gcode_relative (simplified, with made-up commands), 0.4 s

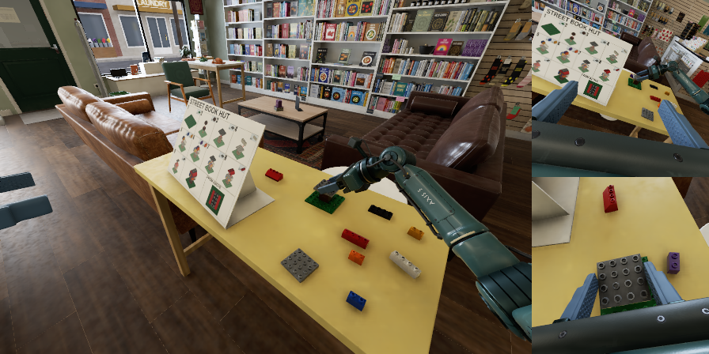R 670 -179 64, 47 56 -68, 77 -64 1, 63. L 325 306 289, 78 -60 -18, -59 -80 13, 110. Base. Camera 117 2 452, 84 2 -55, 3 -100 0

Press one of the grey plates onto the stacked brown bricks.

T1 G91 G1 X0.2 Y-1.1 Z-10.1 A-0.3 B1.3 C0.1 S53.0
